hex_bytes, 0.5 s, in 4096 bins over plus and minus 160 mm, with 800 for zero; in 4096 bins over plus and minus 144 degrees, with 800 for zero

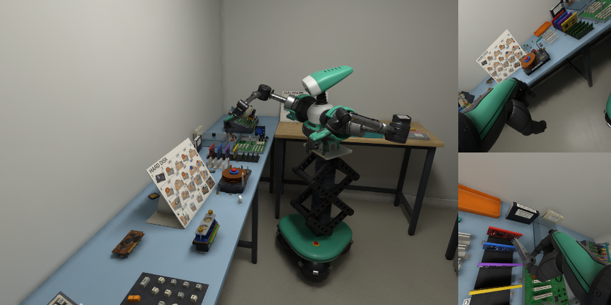R -13 599 1877, 0 100 0, -76 0 64, 7, tips 15 31 124, 15 61 125, 7 45 63, -10 43 56, -22 42 51. L 414 540 1337, 1 100 0, 97 -1 -22, 39, tips 15 -10 124, 15 -83 126, 6 -44 74, -10 -40 66, -21 -39 59. Base. Camera 762, -1 37 93, 100 2 0

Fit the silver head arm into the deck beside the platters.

8AD71E8DF803806810FFF800800800800800800800800800800800800800800800800800800800800800993800800800800800800800800800800800800800800800800800800
